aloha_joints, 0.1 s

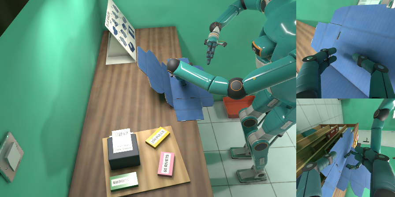R joints 12 73 -23 127 126 -26 -77, 361 -147 70, 30 89 -34, 5 34 94, 44, tips 0 -31 145, 12 30 146, -12 30 146. L joints 76 23 -43 59 92 -82 -34, 533 -48 29, -23 -60 -77, -35 79 -51, 38, tips 0 25 143, 12 -31 147, -12 -31 147. Torso joints 452. Base. Camera 695 1059 907, 2 -73 -68, -100 3 -6
[1.330, 0.400, -0.757, 1.025, 1.608, -1.425, -0.596, 0.30, 0.000, 0.025, 0.143, 0.012, -0.031, 0.147, -0.012, -0.031, 0.147, 0.202, 1.281, -0.397, 2.209, 2.193, -0.459, -1.338, 0.35, 0.000, -0.031, 0.145, 0.012, 0.030, 0.146, -0.012, 0.030, 0.146, 0.452, 0.000, 0.000, 0.000]

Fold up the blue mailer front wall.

[1.322, 0.394, -0.763, 1.019, 1.599, -1.410, -0.603, 0.37, 0.000, 0.034, 0.146, 0.012, -0.031, 0.147, -0.012, -0.031, 0.147, 0.304, 1.220, -0.606, 2.200, 2.052, -0.338, -1.238, 0.35, 0.000, -0.031, 0.145, 0.012, 0.030, 0.146, -0.012, 0.030, 0.146, 0.451, 0.000, 0.000, 0.000]
